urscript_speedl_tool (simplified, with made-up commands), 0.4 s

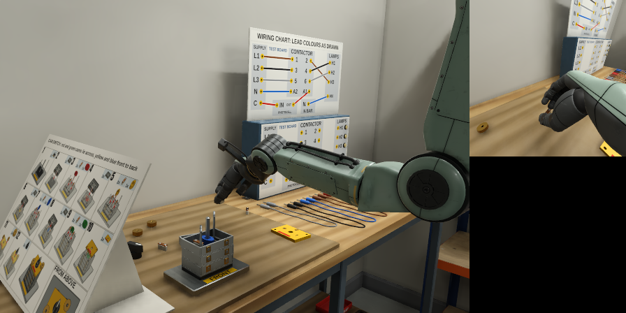R -31 295 993, -55 79 28, 22 -19 96, 20, tips 20 37 148, 30 76 150, 8 76 150, -13 48 77. Base. Camera 399, 0 19 98, 100 -2 0

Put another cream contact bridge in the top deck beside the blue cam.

speedl(in_tool([0.021, -0.126, -0.080, 0.40, 0.13, -0.54]), a=5)
rq_move(214)
set_thumb([0.000, 0.000, 0.000])
set_index([0.000, 0.000, 0.000])
set_middle([0.000, 0.000, 0.000])
set_ring([0.000, 0.000, 0.000])
set_base([0.000, 0.000, 0.000])
